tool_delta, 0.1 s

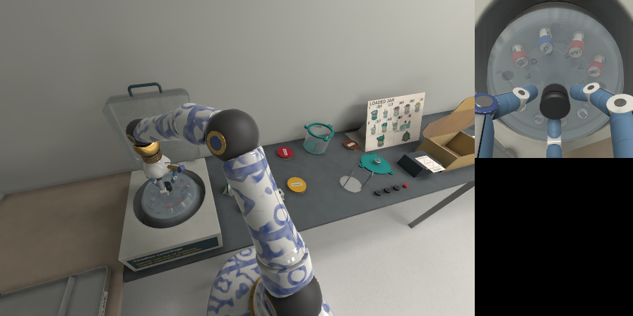R -268 577 427, 1 100 1, -68 1 -73, 43, tips 0 -30 147, 26 15 147, -25 15 147. Base. Camera 770, 0 71 70, 100 0 0

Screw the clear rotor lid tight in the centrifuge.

R500500500499500445499t500500500i500500500m499500500 B500500500
